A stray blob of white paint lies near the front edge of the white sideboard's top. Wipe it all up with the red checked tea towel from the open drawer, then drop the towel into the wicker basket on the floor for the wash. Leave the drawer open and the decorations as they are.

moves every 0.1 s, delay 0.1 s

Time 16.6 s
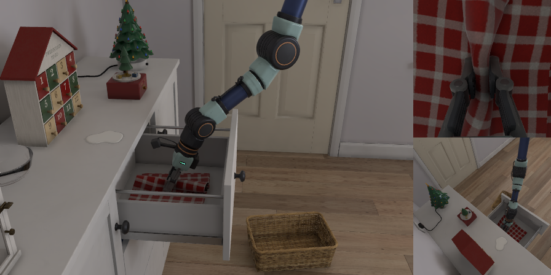C528 R470686526457590498496500600010e550586548

R504504502500500499495
R503504501501500500495
R503504501501500500495
hold
hold
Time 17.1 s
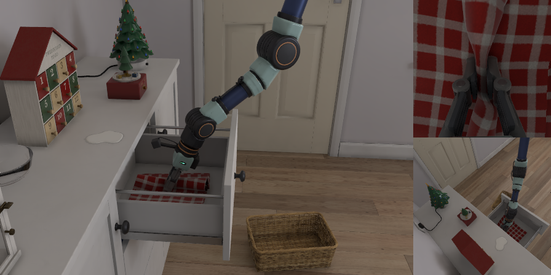C528 R470686526457590499496500600009e550586548

R504494501
R505484501
R505472500
R503462499
R504453499
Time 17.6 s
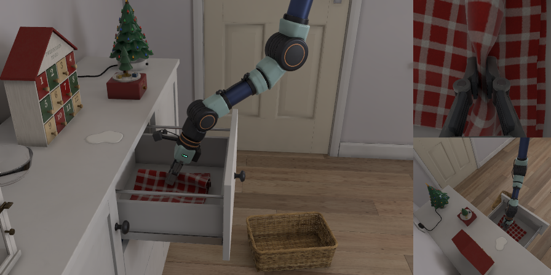C528 R472674527458591499496500600007e559588552

R504447500
R504444500
R503446499
R502444499
R502443499500500500500
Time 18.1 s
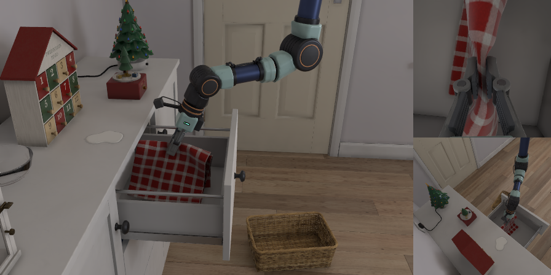C528 R473648526457590499496500600007e569589555

R502445500
R501444500
R500443500500500501500
R501443500
R502445500
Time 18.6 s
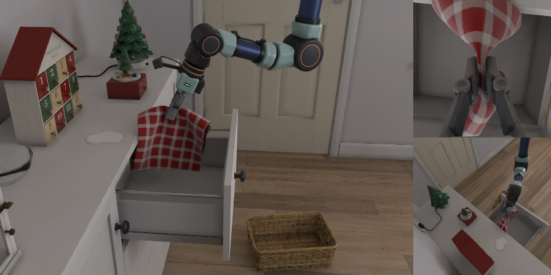C528 R474621526456590498496500600007e568589555

R501443499500500500500
R497444499
R492446499500501500500
R477457500500500501500
R461469499500500501500
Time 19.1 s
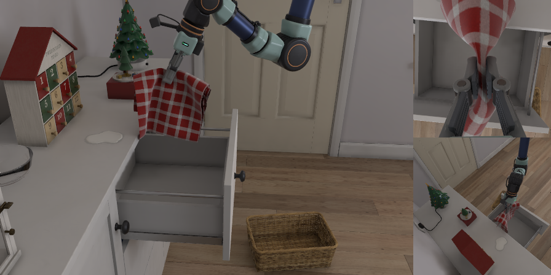C528 R468593526455589498497500600007e554587550

R450486499
R446497498
R446507496
R450512490500500502500
R461521480
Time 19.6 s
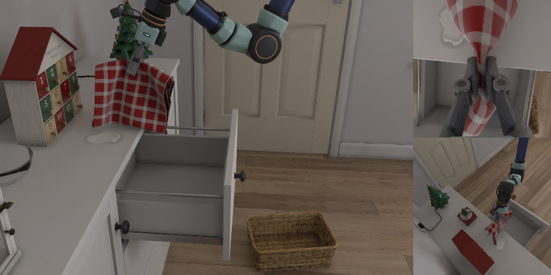C528 R442594524455590499497500600007e534579545

R473530471
R486536465
R494539461
R498541461
R499540464
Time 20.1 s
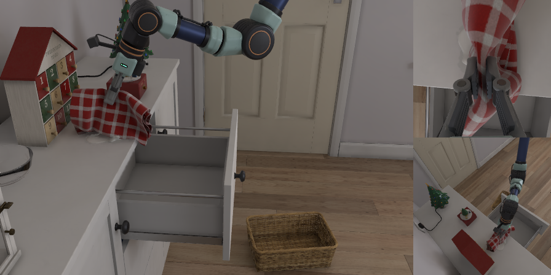C528 R435611508455589499497499600007e530576538

R499537470
R500533474
R500527482
R500521487
R501511493
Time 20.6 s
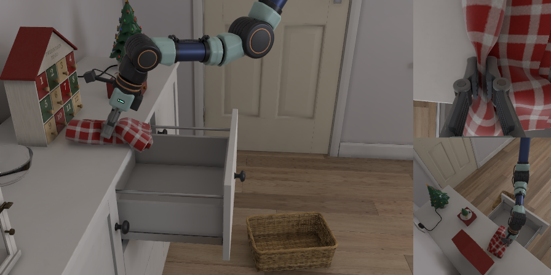C528 R434627497454589499497499600007e528573533

R501504497
hold
hold
hold
hold
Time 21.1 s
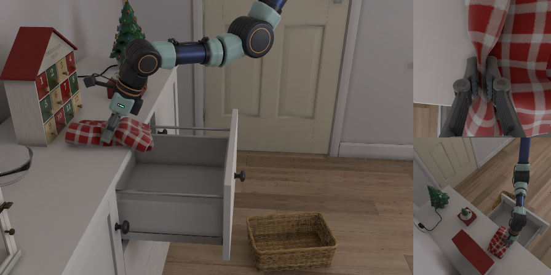C528 R434628496454589499497500600008e528573533

R499502500
R496502503
R493501508
R494501513
R497501517
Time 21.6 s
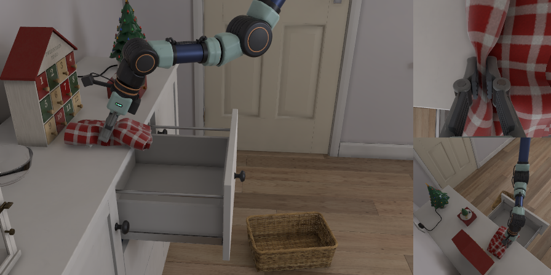C528 R432627499454589498497500600007e527572534

R501501519
R505502518
R508503514
R510504509
R511505503
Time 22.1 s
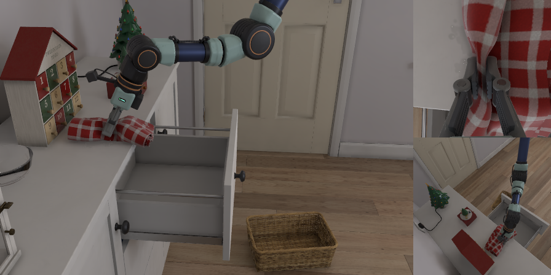C528 R435628505454589498497500600007e531576538

R510505497
R509504491
R506503486
R502503484
R498502482
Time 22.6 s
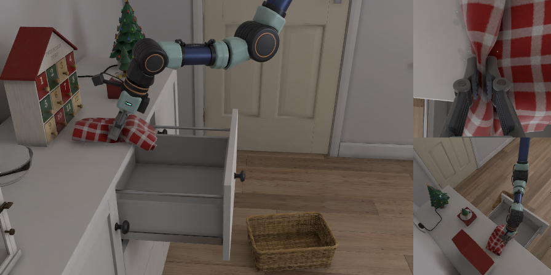C528 R438629501454589499497500600007e533576536

R495501484
R492500487
R489499492
R488498498
R489498507
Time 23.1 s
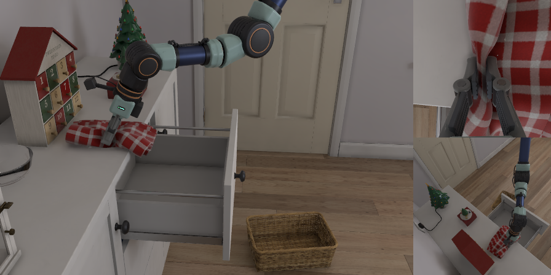C528 R433629496454589499497500600007e527572532

R491499513
R494499519
R498499522
R503501523
R507502520
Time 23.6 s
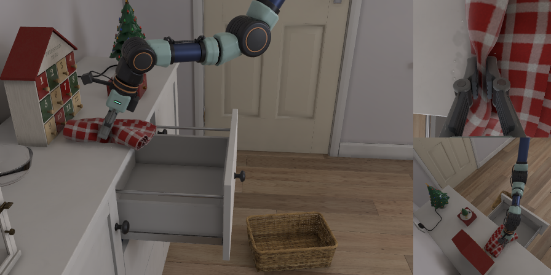C528 R432628505454589498497500600007e528574537

R510503516
R513503510
R514503502
R513503494
R510503485
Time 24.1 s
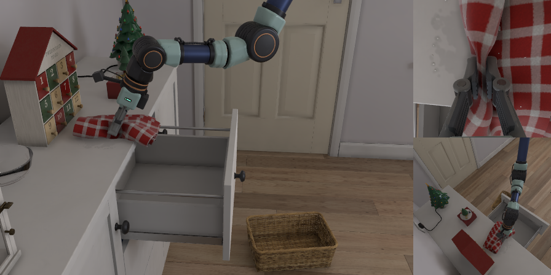C528 R437629508454589499497500600007e534578540

R507503479
R502504475
R498503474
R493501476
R490501480
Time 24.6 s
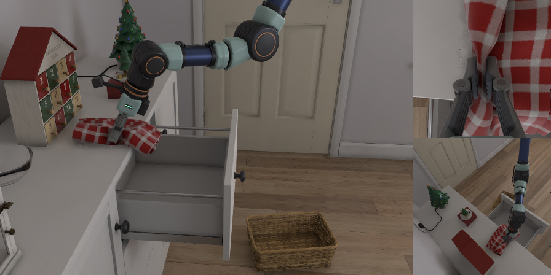C528 R437629497454589499497499600007e531575534

R487499487
R486498495
R486497506
R488497515
R491498522
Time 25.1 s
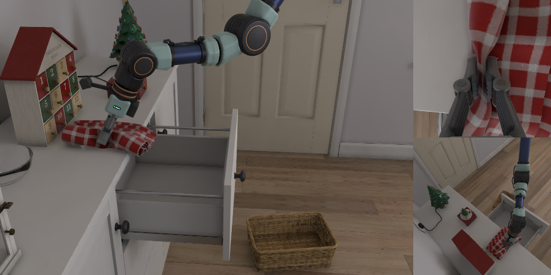C528 R431628498454589498497500600007e526571533

R495500527
R500501529
R506502528
R511503525
R515503519
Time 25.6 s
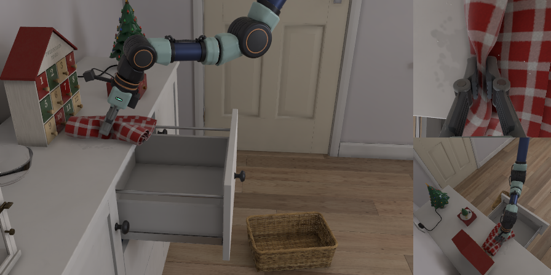C528 R433629512454589498497500600007e530576540

R516503509
R517503500
R516503490
R513502486
R508502489
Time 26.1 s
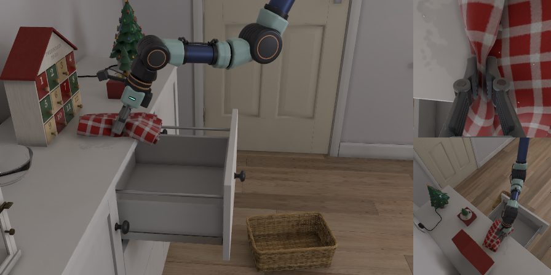C528 R440629509454589499497500600007e537580541

hold
hold
hold
R501502497
R504502486
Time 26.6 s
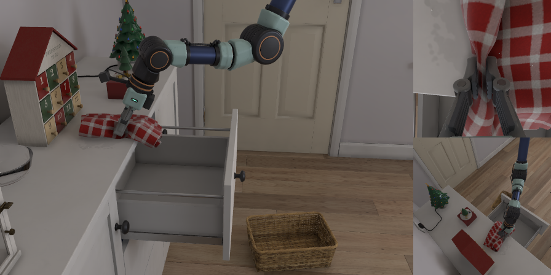C528 R440629509454589499497500600007e537580541

R505503474
R501503467
R494502469
R489501473
R486499479
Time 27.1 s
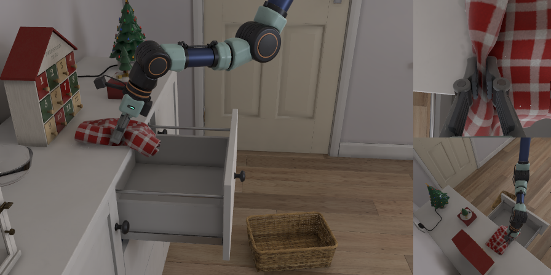C528 R439629496454589499497499600007e532575534

R484498488
R482497498
R484496510
R486496519
R491498527
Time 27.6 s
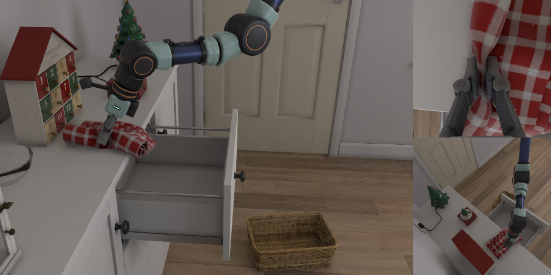C528 R431628497454589498497500600007e525571533

R495500532
R500500535
R505501534
R511502530
R515503524
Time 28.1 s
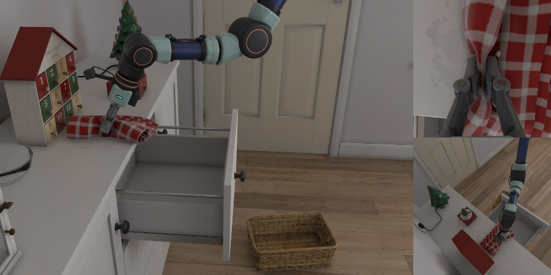C528 R433628514454589498497500600007e530576541

R518503514
R519503505
R519502494
R516502485
R512502476
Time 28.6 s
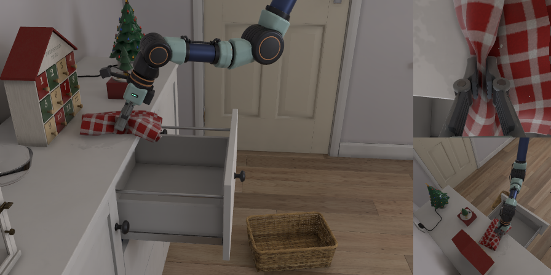C528 R442629513454589499497500600007e539581543

R507502471
R502502467
R497502466
R491501468
R488500472
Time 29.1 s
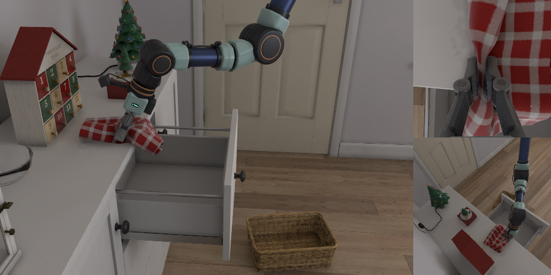C528 R441629498454589499497499600007e535577536

R485498479
R484497487
R483496497
R483496505
R485497514
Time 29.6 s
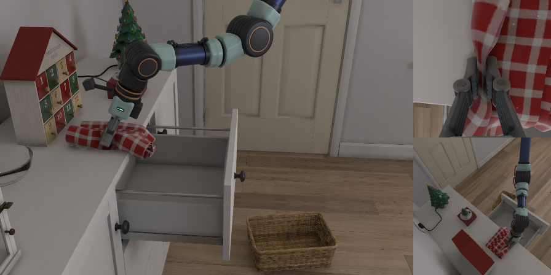C528 R433628493454589499497500600007e526571531

R488498521
R492499527
R497500531
R501501533
R505502532
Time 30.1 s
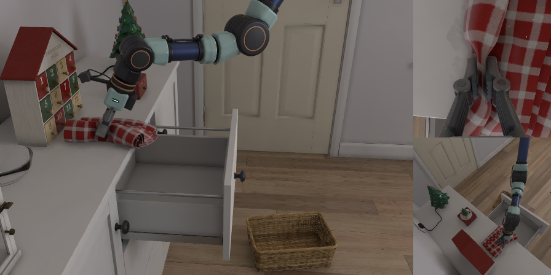C528 R430627507454589498497500600007e527573538

R510502528
R513502523
R516503515
R516502510
R511502504
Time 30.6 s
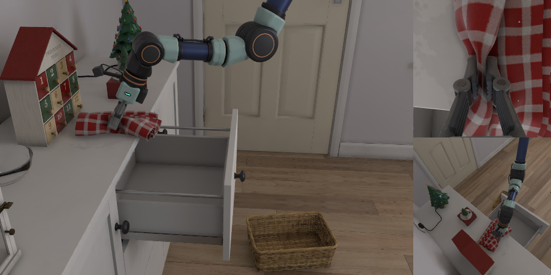C528 R437628517454589498497500600007e536580544

hold
hold
hold
R501491503
R501481506
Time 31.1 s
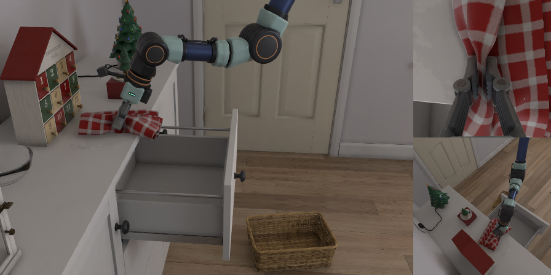C528 R438626518454589498497500600007e536580544

R502470509
R503464511500501500500
R506457515
R508454520500501499500
R512452524500501499500
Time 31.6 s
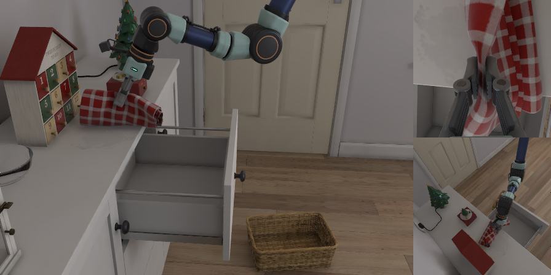C528 R441608524454589498498501600007e537581546

R516456526
R525463527501502499500
R534471528
R543483526
R547493523500501499500
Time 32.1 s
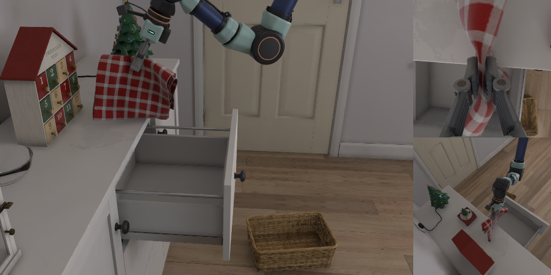C528 R455591538454589499499500600007e543584551

R546499519
R541500517501502499500
R534501514
R526500510
R514500506
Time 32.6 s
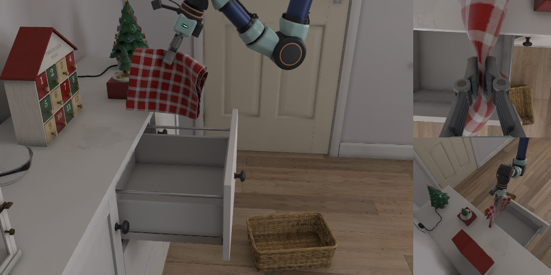C528 R476590545455589501501500600007e559588555

hold
hold
R500500500
R501500500
hold
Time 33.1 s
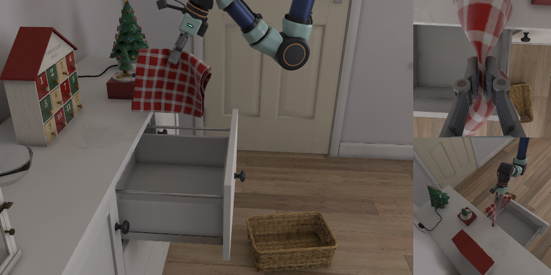C528 R476590546455589501501500600007e560588555

hold
hold
hold
hold
hold
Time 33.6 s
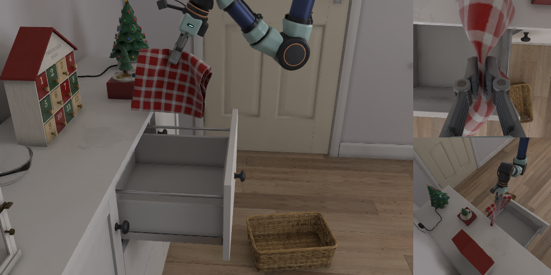C528 R476590546455589501501500600007e560588555

hold
hold
hold
hold
hold
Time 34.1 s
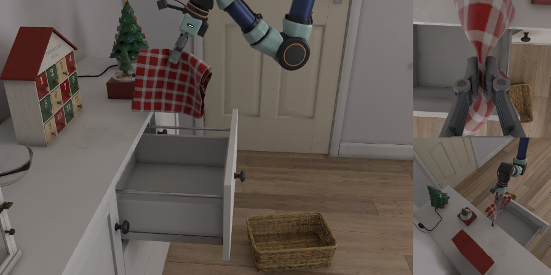C528 R476590546455589501501500600007e560588555

hold
hold
hold
hold
hold
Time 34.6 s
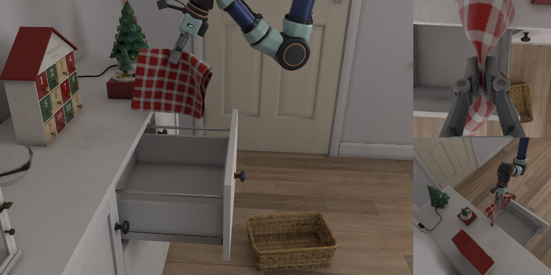C528 R476590546455589501501500600007e560588555

hold
hold
hold
R500500502
R502501511500501500500
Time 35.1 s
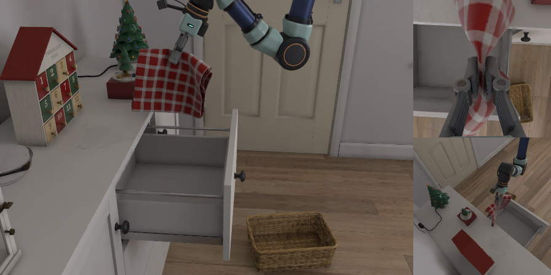C528 R476590546455589501501500600007e560588555

R505502522501501500500
R508503533502502500500
R510504540503502500500
R513506548503503499500
R515507553504504499500
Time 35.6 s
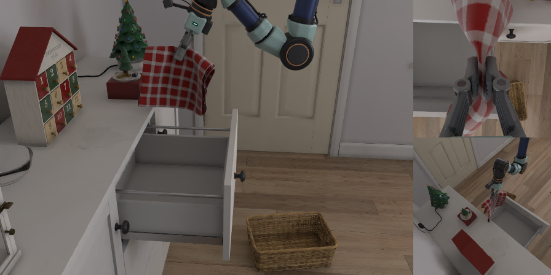C528 R481592563455589504504497600007e566589558

R518508553505504499500
R522510553506504498500
R526512549507504497500
R529515547508505497500
R532521541507505497500
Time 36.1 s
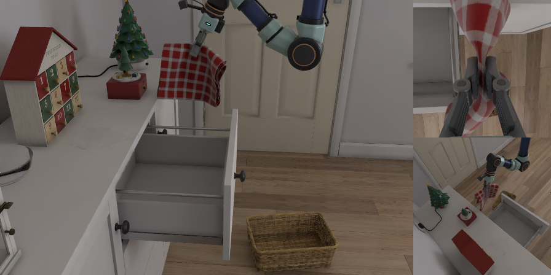C528 R493598588459590514510489599007e575590557

R534527537506504496500
R535533529504504495500
R536538522503504495500
R536541517503503495500
R537542515503503495500
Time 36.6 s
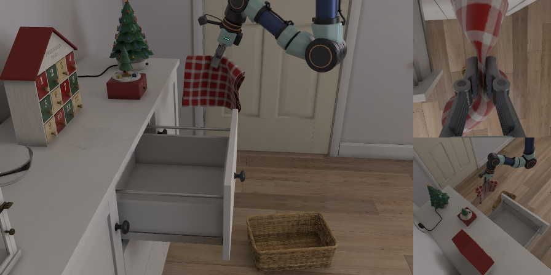C528 R512617603468592522515482597007e588588548

R536542515503503494500
R537542515503503494500
R536542515503503495500
R537543515502504495500
R536542515502504494500
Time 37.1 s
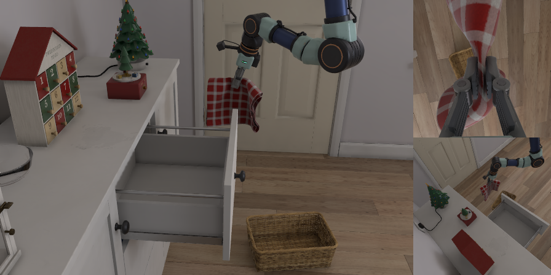C528 R531639610477594526518478596007e592585536

R536542515503503494500
R536541515503503494500
R537541515502503494500
R537542514502503494500
R537542512503503494500
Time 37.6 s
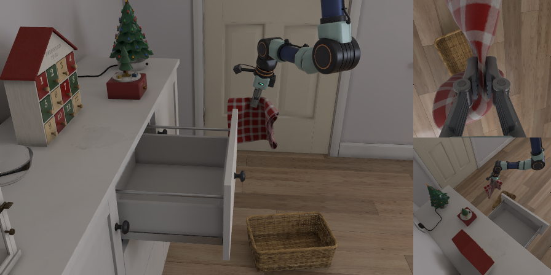C528 R549660617486595529520474595007e585585532

R537543509503504494500
R537543507502504494500
R536543504502503494500
R536543501502503494500
R536543497502503493500
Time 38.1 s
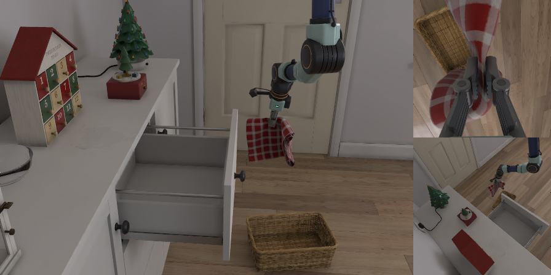C528 R566680620495595532522470593007e577587535

R536543495502503493500
R536543492502503494500
R535543490502503494500
R533540489502503494500
R528534490501503495500
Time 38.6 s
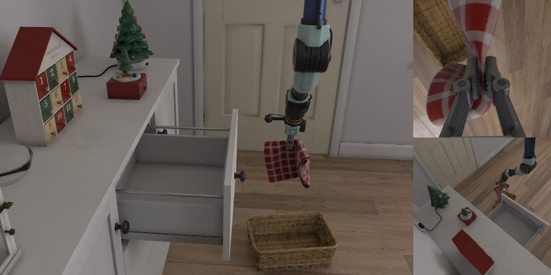C528 R583702615505594535524465591007e573589547

R524528491501502496500
R519522493501502496500
R511512495
hold
hold
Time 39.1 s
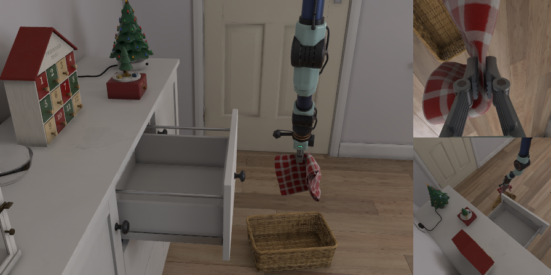C528 R590711612511593536524463590007e574590557

hold
R500500501
hold
hold
hold
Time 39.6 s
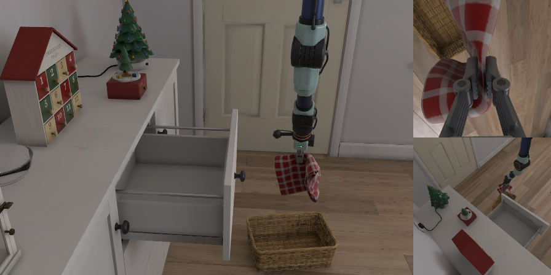C528 R590711612511593536524463590007e574590558

hold
hold
hold
hold
hold
